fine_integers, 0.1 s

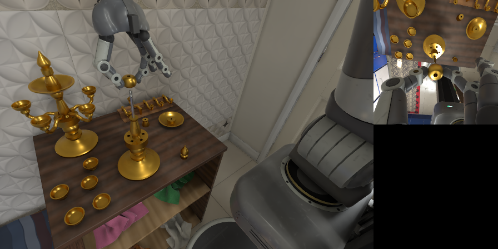R 493 241 352, 0 -2 -100, 11 -99 2, 30, tips 0 -28 175, 30 95 177, 0 25 177, -30 103 173. Base. Camera 57 399 571, 59 -50 -63, -59 -80 8
49290,24090,35165,31121,1721,-21,2953,0,-2828,17537,3034,9505,17660,0,2454,17746,-3034,10313,17334,0,0,0

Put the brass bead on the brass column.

49181,24131,34845,31136,1730,-88,1493,0,-623,16695,3034,9564,17594,0,-898,16267,-3034,10837,16982,3,2,-3
